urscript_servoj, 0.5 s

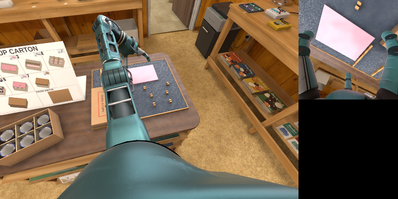R joints -5 69 42 -51 -106 -103, 669 -56 113, 1 -14 -99, -1 99 -14, 148, tips 0 -91 149, 78 45 149, -78 45 149. Torso joints 450. Base. Camera 99 -16 612, 54 -12 -83, -23 -97 0
servoj([-0.0795, 1.1982, 0.7290, -0.8827, -1.8527, -1.7923])
rq_move(0)
set_thumb([0.000, -0.091, 0.149])
set_index([0.078, 0.045, 0.149])
set_middle([-0.078, 0.045, 0.149])
set_torso([0.450])
set_base([0.000, 0.000, 0.0000])

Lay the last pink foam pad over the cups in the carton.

servoj([-0.0794, 1.2092, 0.7312, -0.8855, -1.8608, -1.8029])
set_thumb([0.000, -0.090, 0.149])
set_torso([0.403])
set_base([0.000, 0.000, 0.0002])
